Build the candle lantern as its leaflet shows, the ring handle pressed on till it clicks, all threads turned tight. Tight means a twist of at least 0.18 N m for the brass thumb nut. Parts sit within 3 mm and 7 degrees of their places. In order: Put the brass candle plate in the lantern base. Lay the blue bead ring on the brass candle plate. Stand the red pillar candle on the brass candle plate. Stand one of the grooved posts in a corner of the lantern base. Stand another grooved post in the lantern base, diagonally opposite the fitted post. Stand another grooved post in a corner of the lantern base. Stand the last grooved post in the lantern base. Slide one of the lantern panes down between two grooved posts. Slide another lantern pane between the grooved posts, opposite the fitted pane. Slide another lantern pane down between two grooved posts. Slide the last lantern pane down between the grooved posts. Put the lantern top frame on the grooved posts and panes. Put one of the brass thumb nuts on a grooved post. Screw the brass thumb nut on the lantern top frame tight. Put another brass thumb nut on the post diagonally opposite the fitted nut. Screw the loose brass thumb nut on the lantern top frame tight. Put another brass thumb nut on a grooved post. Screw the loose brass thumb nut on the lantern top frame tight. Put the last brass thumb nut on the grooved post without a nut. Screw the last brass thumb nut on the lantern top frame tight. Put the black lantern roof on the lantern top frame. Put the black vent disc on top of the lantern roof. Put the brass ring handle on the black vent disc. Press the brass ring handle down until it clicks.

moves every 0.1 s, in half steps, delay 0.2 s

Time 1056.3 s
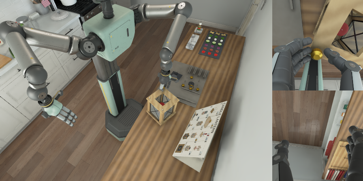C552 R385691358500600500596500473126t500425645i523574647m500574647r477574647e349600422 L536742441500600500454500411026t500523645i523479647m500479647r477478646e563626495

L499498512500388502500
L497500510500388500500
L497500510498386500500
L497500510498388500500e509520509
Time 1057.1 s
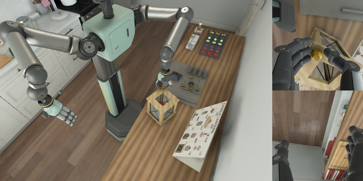C552 R385691358500600500596500473126t500425645i523574647m500574647r477574647e350600423 L535742444500600500597500474026t500523645i523479647m500479647r477478646e569638501

L492498503500386502500e495494491
L492498501498390500500e497502494
L490500501498386500500e495496491
L492498499498388502500e495500491
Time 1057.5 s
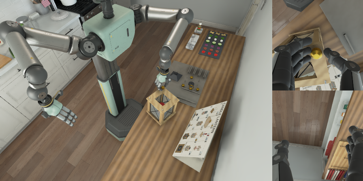C552 R385691358500600500596500473126t500425645i523574647m500574647r477574647e350600422 L533741444500600500589500545026t500523645i523479647m500479647r477478646e569638501

L494498497500386502500t500501500r500499500e497502492
L496500498500386502500t500497500i500504500m500504500r500503500e493498489
L499498494498388500500t500496500i500505500m500505500r500504500
L501498494498386500500i500505500m500505500
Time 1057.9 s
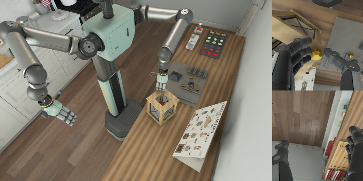C552 R385691358500600500596500473126t500425645i523574647m500574647r477574647e349600422 L532742443500600500516500599026t500523645i523480647m500479647r477478646e568638499

L500500496498386500500t500496500i500505500m500505500r500504500e500524496
L502500500500418500500t500496501i500505500m500500499r500504501
L502498502500462500500t500501501i500505500r500504501
L502498504500490500500t500501500i500505500m500500499r500505500
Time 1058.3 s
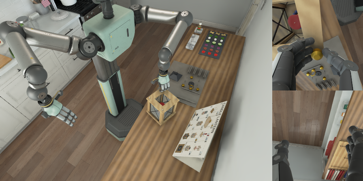C552 R385691358500600500596500473126t500425645i523574647m500574647r477574647e350600423 L532742441500600500448500585018t500519645i523485647m500483647r477483646e568642499

Li500505500r500506500
Li500505500m500500501r500506499
L500500504500506500500i500505500r500501499
L499500506500514500500t500495498i500502499m500502499r500504498
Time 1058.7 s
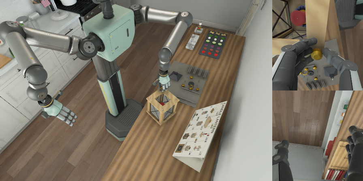C552 R385691358500600500596500473126t500425645i523574647m500574647r477574647e349600423 L532741441500600500440500580020t500519645i523491647m500481646r477487647e568642499

L499498506500518500500t500487495i500505497m500507497r500507497
L499498506500518500500t500486495r500508497
L499498506500542500500t500486495i500504498m500509497r500509497
L499498508500580500500t500487495i500503499m500510497e496478498
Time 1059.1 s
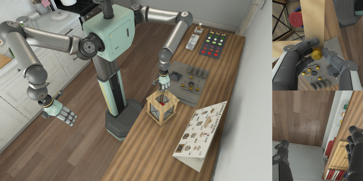C552 R385691358500600500596500473126t500425645i523574647m500574647r477574647e350600423 L532742442500600500448500586018t500517644i523495645m500481647r477489646e568642499

L501498510500604500500t500486495i500503499r500509497
L501496510500612500500t500484493i500503498m500511496r500510496
L503498508500612500500t500482492i500504498m500513496r500512495e496474500
L505498509500610500500t500481490r500513494e494472497
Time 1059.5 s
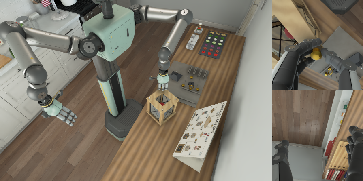C552 R385691358500600500596500473126t500425645i523574647m500574647r477574647e350600423 L532742443500600500506500600016t500515644i523499644m500482646r477489646e568639499

L505496507500610498500i500503499m500514496e492474495
L505498507502612498500t500481491r500513495
L506496505502612500500m500515495
L508496503502610500500e490472495
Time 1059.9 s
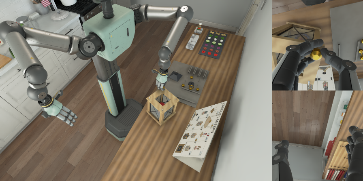C552 R385691359500600500596500473126t500425645i523574647m500574647r477574647e350600422 L533742444501600500577500563015t500515644i523503642m500482647r477489646e567633499

L508498503500612500500e487472491
L506496501500614498500e485470488
L506498499500612498500
L506498499500612498500
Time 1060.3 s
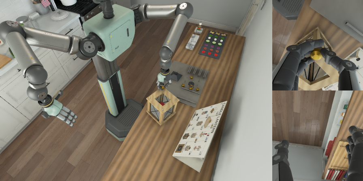C552 R385691358500600500596500473126t500425645i523574647m500574647r477574647e349600422 L535742444500600500599500486015t500515644i523503641m500482647r477489646e565628499

L504496496500614498500e480472484
L504498496502612498500
L502498496500610498500
L500498496500612498500e489492489
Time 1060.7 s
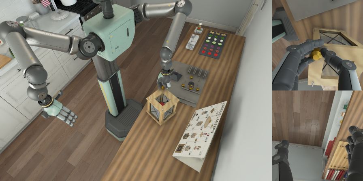C552 R385691358500600500596500473126t500425645i523574647m500574647r477574647e349600423 L536742443500600500557500418015t500515644i523503641m500482647r477489646e562623496

L500498496500610498500
L498498496500612498500e499504494
L496498498500610498500
L494498497500610500500e497502494
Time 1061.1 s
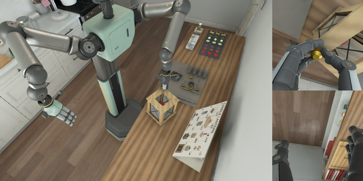C552 R385691358500600500596500473126t500425645i523574647m500574647r477574647e350600423 L536742441500600500467501406015t500514644i523503641m500482647r477489646e559620493

L494498499500584500500
L498496502498538500500
hold
hold
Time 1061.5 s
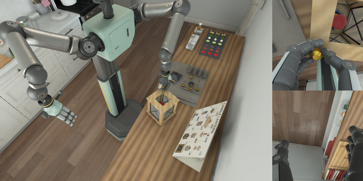C552 R385691358500600500596500473126t500425645i523574647m500574647r477574647e349600422 L535742441500600501422501438015t500514644i523503641m500482647r477490646e558620492

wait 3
Lr500514494
L502496502
hold
hold
L500496502500504500500
L498496502500522500500
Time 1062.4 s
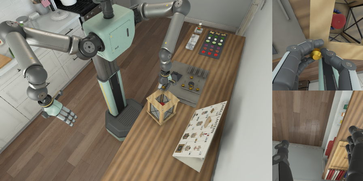C552 R385691358500600500596500473126t500425645i523574647m500574647r477574647e349600423 L535742441501600500421501438015t500514644i523503641m500482647r477490646e558620492

L496496502500540500500
L496496502498548500500e500500500
L496496502498548502500e509512507
L496496504500530502500
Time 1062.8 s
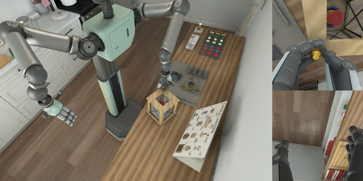C552 R385691358500600500596500473126t500425645i523574647m500574647r477574647e349600423 L535742440501600501411501455015t500514644i523503641m500482647r477490646e557619491

hold
hold
hold
hold
